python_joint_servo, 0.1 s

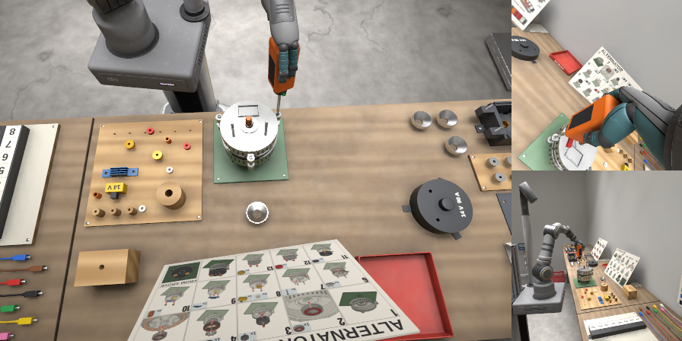R joints -43 15 35 87 -45 67 78, 289 424 287, 0 4 -100, 98 18 1, 36, tips 7 15 104, 20 61 105, 5 66 106. Torso joints 570. Base. Camera 642 403 674, -35 -2 -94, -10 100 1
arm.servo_j([-0.747, 0.264, 0.602, 1.511, -0.788, 1.174, 1.368])
arm.gripper.move(0.036)
arm.move_thumb(0.007, 0.015, 0.104)
arm.move_index(0.020, 0.061, 0.105)
arm.move_middle(0.005, 0.066, 0.106)
torso.move(0.570)
base.move(0.000, 0.000, 0.000)

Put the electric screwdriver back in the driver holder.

arm.servo_j([-0.693, 0.226, 0.620, 1.538, -0.724, 1.097, 1.216])
arm.gripper.move(0.021)
arm.move_thumb(0.026, 0.050, 0.092)
arm.move_index(0.017, 0.040, 0.098)
arm.move_middle(0.003, 0.048, 0.100)
